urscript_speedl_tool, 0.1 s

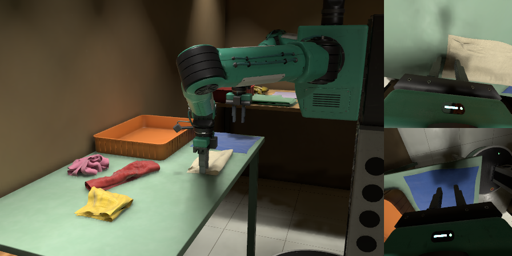R 210 404 1668, 0 100 0, 93 0 -37, 30. L 38 467 1224, 1 100 4, 27 -4 96, 34. Base. Camera 489, 0 26 97, 100 1 0

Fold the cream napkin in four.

speedl(in_tool([0.000, 0.000, 0.000, 0.00, 0.00, 0.00]), a=5) # right
rq_move(186) # right
speedl(in_tool([-0.003, 0.002, 0.012, 0.00, 0.00, 0.00]), a=5) # left
rq_move(176) # left
set_base([0.000, 0.000, 0.00])
